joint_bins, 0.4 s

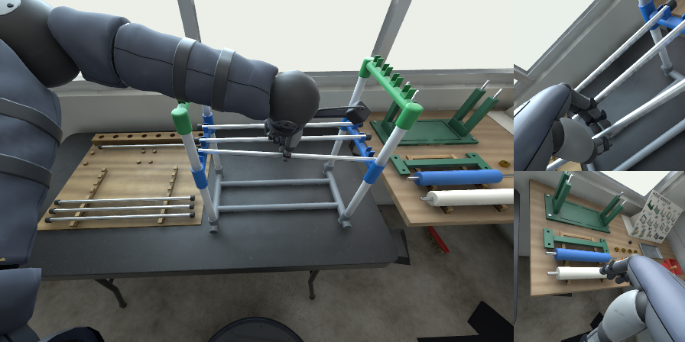R joints 101 97 -70 130 -103 96 -124, 381 -440 343, 0 0 -100, 88 -48 0, 96, tips 15 -12 123, 21 106 124, 4 106 125, -13 107 122, -28 104 102. L joints 113 15 -104 109 71 -80 99, 496 -25 261, 0 0 -100, -100 -3 0, 6, tips 15 -35 124, 23 -56 125, 6 -56 125, -10 -40 61, -21 -39 55. Torso joints 641. Base. Head 6 49. Camera 128 7 610, 66 6 -75, 10 -100 0

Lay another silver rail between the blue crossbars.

128 128 128 128 128 128 128 255 128 128 128 128 128 128 128 128 128 128 128 128 128 128 128 131 129 131 127 132 126 125 0 128 128 128 128 128 128 128 128 128 128 127 126 127 127 126 128 128 128 128 128 128
